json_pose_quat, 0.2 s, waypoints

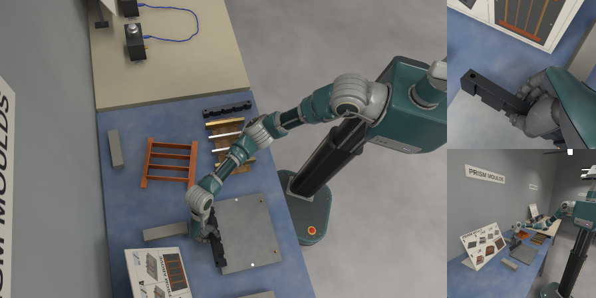R 462 -415 69, -4 68 -73, 54 -60 -59, 18, tips 16 31 124, 22 64 126, 4 63 125, -12 62 122, -28 60 109. Base. Camera 688 -409 1294, -42 -5 -91, -30 95 8
{"arm": {"position": [0.462, -0.415, 0.069], "rotation": [0.359, -0.890, -0.268, -0.084], "gripper": 0.018, "thumb": [0.016, 0.031, 0.124], "index": [0.022, 0.064, 0.126], "middle": [0.004, 0.063, 0.125], "ring": [-0.012, 0.062, 0.122], "little": [-0.028, 0.060, 0.109]}, "base": [0.000, 0.000, 0.000]}

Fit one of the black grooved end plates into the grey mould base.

{"arm": {"position": [0.462, -0.415, 0.071], "rotation": [0.364, -0.892, -0.260, -0.064], "gripper": 0.003, "thumb": [0.019, 0.061, 0.111], "index": [0.020, 0.040, 0.116], "middle": [0.004, 0.052, 0.120], "ring": [-0.012, 0.057, 0.120], "little": [-0.027, 0.058, 0.109]}}
